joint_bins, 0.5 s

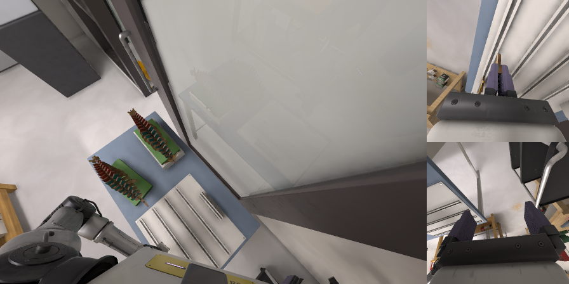R joints -66 21 19 133 -148 87 -139, -23 -370 244, -30 7 -95, -62 -77 14, 94. L joints 7 42 -113 110 1 -71 -5, -67 207 101, -15 9 -98, 92 -36 -17, 6. Torso joints 743. Camera 215 13 980, 36 9 -93, 24 -97 0

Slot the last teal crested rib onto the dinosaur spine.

128 128 128 128 128 128 128 255 133 164 147 158 131 135 173 0 128
